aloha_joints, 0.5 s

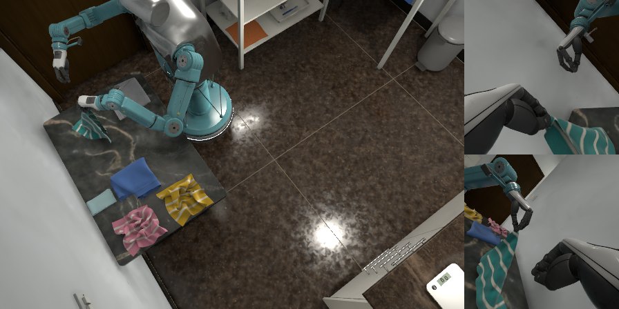R joints 69 36 -35 104 72 -62 -3, 598 -98 1017, 28 37 -89, 55 69 46, 0, tips 13 44 123, 23 49 125, 3 51 126. L joints 63 29 -27 112 52 -71 9, 598 101 1017, 36 -30 -89, -68 57 -47, 0, tips 15 -43 124, 21 -49 125, 4 -45 124. Torso joints 209. Base. Camera 483 1157 2409, -20 -31 -93, -81 59 -3
[1.093, 0.509, -0.474, 1.959, 0.908, -1.247, 0.156, 0.00, 0.015, -0.043, 0.124, 0.021, -0.049, 0.125, 0.004, -0.045, 0.124, 1.204, 0.626, -0.611, 1.823, 1.248, -1.080, -0.054, 0.00, 0.013, 0.044, 0.123, 0.023, 0.049, 0.125, 0.003, 0.051, 0.126, 0.209, 0.000, 0.000, 0.000]

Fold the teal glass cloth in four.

[1.102, 0.503, -0.477, 1.961, 0.904, -1.255, 0.165, 0.00, 0.021, -0.078, 0.104, 0.019, -0.027, 0.112, 0.006, -0.034, 0.118, 1.200, 0.631, -0.612, 1.834, 1.240, -1.083, -0.044, 0.00, 0.013, 0.045, 0.122, 0.023, 0.049, 0.126, 0.003, 0.051, 0.126, 0.209, 0.000, 0.000, 0.000]
